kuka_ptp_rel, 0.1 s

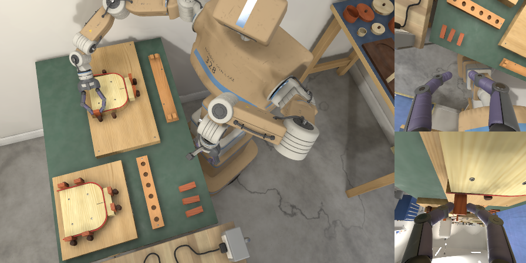R joints 83 51 -112 63 -25 40 -35, 526 -328 94, 32 66 -68, -91 42 -2, 22, tips 0 -20 146, 0 19 146. L joints 134 22 -106 101 -84 40 -104, 361 190 333, 0 0 -100, 0 -100 0, 32, tips 0 24 146, 0 -24 147. Torso joints 566. Base. Camera 644 374 1327, -30 -25 -92, -75 66 6

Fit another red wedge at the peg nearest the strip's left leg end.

R: GRIP(27.7)
R: SET_thumb({thumb_x 0.0, thumb_y -1.4, thumb_z 0.1})
R: SET_index({index_x 0.0, index_y 1.3, index_z 0.3})
L: GRIP(32.3)
